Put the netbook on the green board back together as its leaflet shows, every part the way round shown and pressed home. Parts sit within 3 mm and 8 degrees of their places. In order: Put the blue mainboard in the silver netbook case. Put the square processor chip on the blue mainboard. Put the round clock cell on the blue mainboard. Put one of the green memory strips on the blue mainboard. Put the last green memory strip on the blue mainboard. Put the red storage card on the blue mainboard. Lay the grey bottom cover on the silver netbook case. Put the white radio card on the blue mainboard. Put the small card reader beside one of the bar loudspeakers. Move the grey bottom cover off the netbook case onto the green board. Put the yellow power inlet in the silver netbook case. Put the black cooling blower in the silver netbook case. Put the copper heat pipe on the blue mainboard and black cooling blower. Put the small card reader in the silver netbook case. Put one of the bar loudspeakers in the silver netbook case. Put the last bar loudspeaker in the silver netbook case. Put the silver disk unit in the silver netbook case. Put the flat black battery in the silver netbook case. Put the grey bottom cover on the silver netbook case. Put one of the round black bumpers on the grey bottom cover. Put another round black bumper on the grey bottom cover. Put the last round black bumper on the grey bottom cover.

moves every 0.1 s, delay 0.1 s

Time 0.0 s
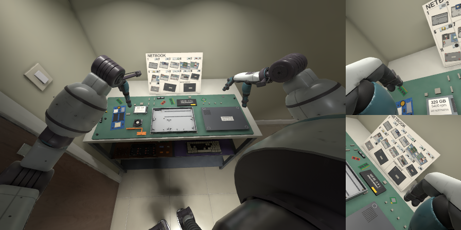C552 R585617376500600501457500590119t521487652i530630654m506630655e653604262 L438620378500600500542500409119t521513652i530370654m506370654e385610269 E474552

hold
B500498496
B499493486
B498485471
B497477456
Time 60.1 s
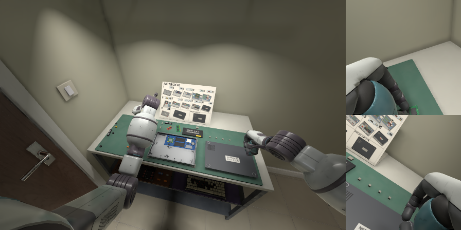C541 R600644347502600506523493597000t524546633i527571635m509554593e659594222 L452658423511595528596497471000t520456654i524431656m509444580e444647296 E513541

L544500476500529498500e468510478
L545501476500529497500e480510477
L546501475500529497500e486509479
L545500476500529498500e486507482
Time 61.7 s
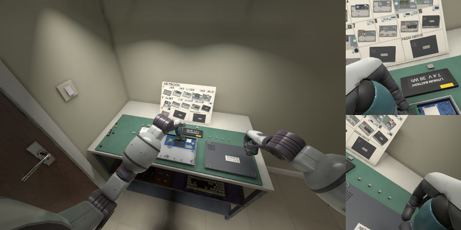C541 R600645347502600506523493597000t524546633i527571635m509554593e659594222 L516668388534594491491494401000t520456654i524431656m509444579e426652282 E513541

L500507500t501492498i501507498
Lt501494498i501506498m500501502
Lm500501504
Lm500501504
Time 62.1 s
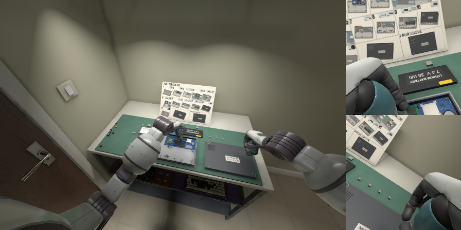C541 R600644347502600506523493597000t524546633i527571635m509554593e659594222 L516669388534594491491494401000t520456653i524431656m509445581e426653281 E513541

L500500500500501500500m500500503
hold
hold
L500501501
L500503501501501500500
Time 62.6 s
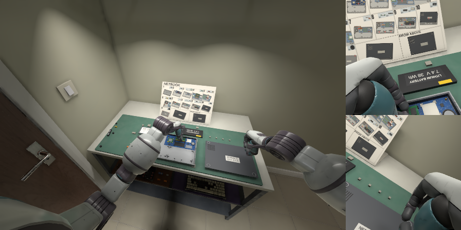C541 R600644347502600506523493597000t524546633i527571635m509554593e659594222 L516669388534594491490494401000t520456653i524431656m509445584e426652281 E513541

L501505500502502500500
L500506499502503500500
L500505500
L500506500
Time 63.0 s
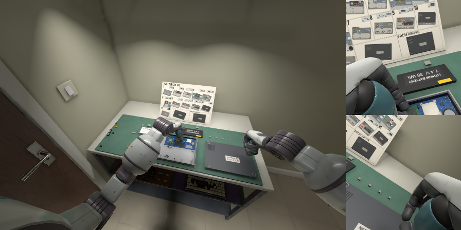C541 R600644348502600506523493597000t524546633i527571635m509554593e659594223 L516671388534594492487497401000t521456653i525431655m509445584e425652281 E513541

L500507500t501492498i501506498
Lt501491498i501507498m500500499
L500507499t501490498i501507498m500500498
Li501508498m500500497
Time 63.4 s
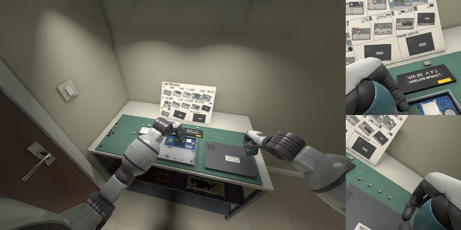C541 R600645348502600506523493597000t524546633i527571635m509554593e659594223 L516671389534594493487497401000t521457654i525432655m509445584e424653281 E513541

Lt501489497m500500497
Lm500499497
hold
L501506500499500501500
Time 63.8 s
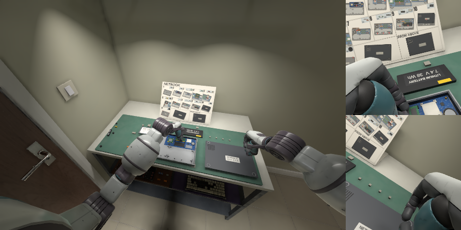C541 R600645348502600506523493597000t524546633i527571635m509554593e659594223 L516671389535594493487497401000t521457654i525432655m509444580e424653281 E513541

L501505500499499501500
L501503501499498501500
L500502501499498501500
L499502500500498501500
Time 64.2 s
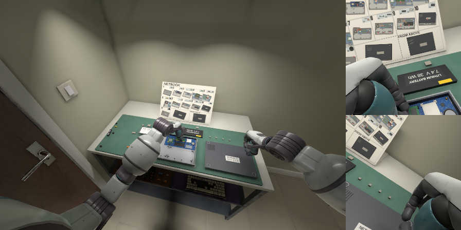C541 R600645347502600506523493597000t524546633i527571635m509554593e659594222 L516670389534594493489497401000t520457654i525433655m509444579e425653281 E513541

L498502499500498500500
hold
L499502498
L500502498
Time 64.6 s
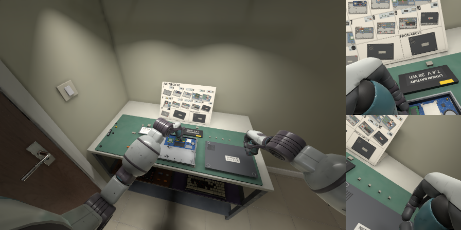C541 R600644347502600506523493597000t524546633i527571635m509554593e659594222 L516670388534594494491497400000t520456654i525432656m509444579e425653280 E513541

L501502498
L502502499
L503502500
L502502502500501500500
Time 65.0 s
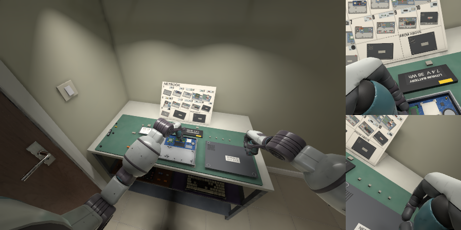C541 R600644347502600506523493597000t524546633i527571635m509554593e659594222 L516671388534594494491497401000t520456654i525432656m509444579e426653280 E513541

L501502503500502500500
L500502503500503500500
L500502501
L499502501501502500500
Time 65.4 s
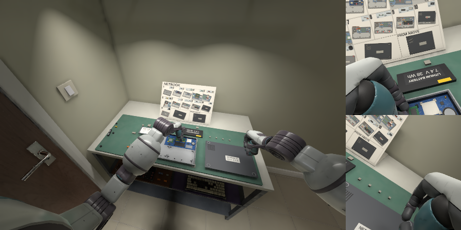C541 R600644348502600507523493597000t524546633i527571635m509554593e659594223 L516671388534594492487496401000t520457654i525432656m509444579e425653281 E513541

hold
hold
hold
L500501501t501490497i501507497
L500500501t501494498i500502498m500501505
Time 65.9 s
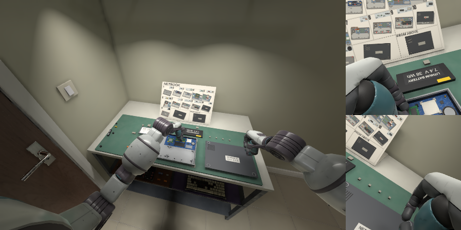C541 R600644348502600506523493597000t524546633i527571635m509554593e659594223 L516671388534594492486496401000t521457654i525432656m509444579e425652281 E513541

Lt501499499i500497499m500502509
Lt501501500i500495500m500499509
L500499501i499495500m500500508
L500498500t500499500
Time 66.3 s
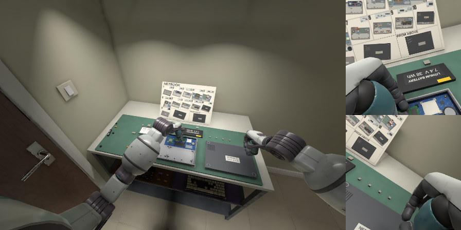C541 R600644347502600506523493597000t524546633i527571635m509554593e659594222 L516671388534594492486496401000t521458654i525430654m509445589e425652281 E513541

L500496500t500499499i499496501m500501503
L500493500
L500488500
L500485500i500501500
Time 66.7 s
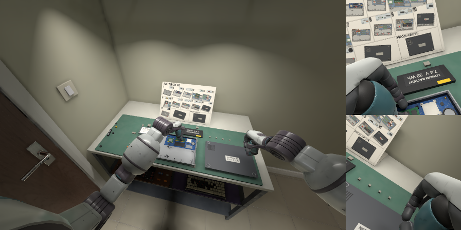C541 R600644347502600506523493597000t524546633i527571635m509554593e659594222 L516668388534594492486497401001t521457653i524425655m509446593e425652282 E513541

L500489500
hold
hold
hold
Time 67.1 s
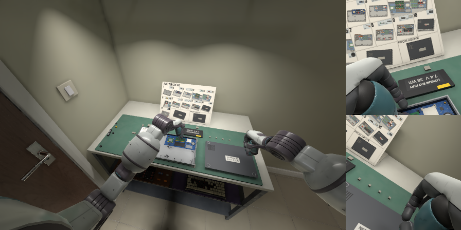C541 R600644347502600506523493597000t524546633i527571635m509554593e659594222 L516665388534594492486497401000t521457653i524426655m509446593e425652283 E513541

hold
L500499503500504500500t500504501i500497500
L500499507500509500500
L499498512500515501500t500503500
L498498516500520501500
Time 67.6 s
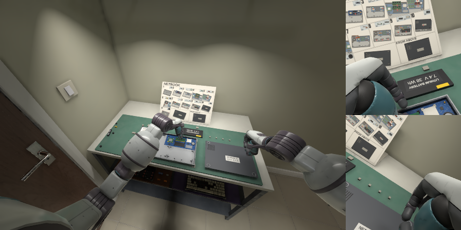C541 R600644348502600506523493597000t524546633i527571635m509554593e659594223 L516665390533594490478497402005t521460654i524424655m509446593e422649287 E513541

L497497521500525501500
L498498525501530500500
L498498527501533500500
L498499527501535500500
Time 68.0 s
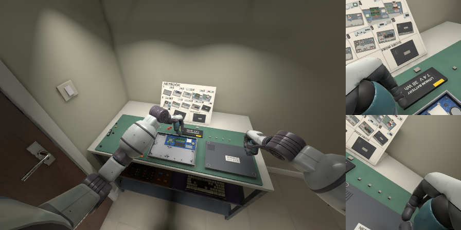C541 R600644347502600506523493597000t524546633i527571635m509554593e659594222 L515664398525595480445497417006t521461653i524423655m509446593e419638303 E513541

L497500527501535500500
L498502527501535500500
L499503526501534500500
L499503525501533500500
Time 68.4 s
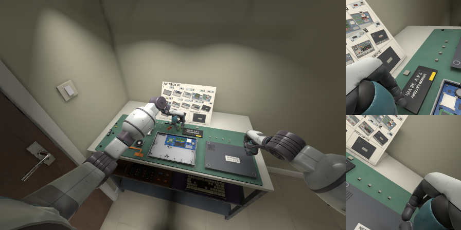C541 R600644347502600506523493597000t524546633i527571635m509554593e659594222 L514665408512595472412498453006t521461653i524423655m509446593e427625321 E513541

L499503522501529500500
L499502518501524500500
L499502513501517500500
L500501509501512500500
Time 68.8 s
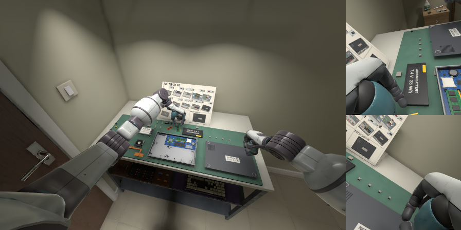C541 R600645347502600506523493597000t524546633i527571635m509554593e659594222 L513666416502596471401499489006t521461653i524423655m509446593e440611333 E513541

L499501505501507501500
hold
hold
hold
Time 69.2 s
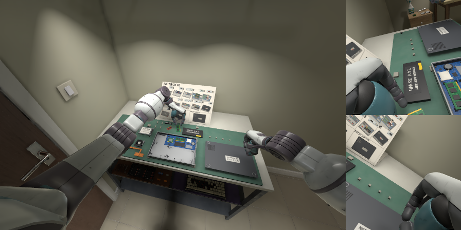C541 R600645347502600506523493597000t524546633i527571635m509554593e659594222 L513666418499596471400498498006t521461653i524423655m509446593e443608336 E513541

L500504498
L500509496
L500514494500499500500
L500515494501499500500
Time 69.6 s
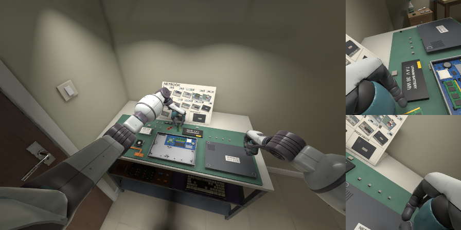C541 R600645347502600506523493597000t524546633i527571635m509554593e659594222 L513669417499596472400498497006t521461653i524423655m509446593e443610335 E513541

L500514495
L500512497
L501508499
L500506500
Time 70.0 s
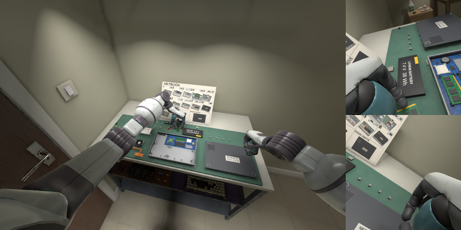C541 R600644347502600506523493597000t524546633i527571635m509554593e659594222 L513674416499596472400498497006t521461653i524423655m509446593e443612333 E513541

L500503500
Li499499500
hold
Li499498500
Lt500501500
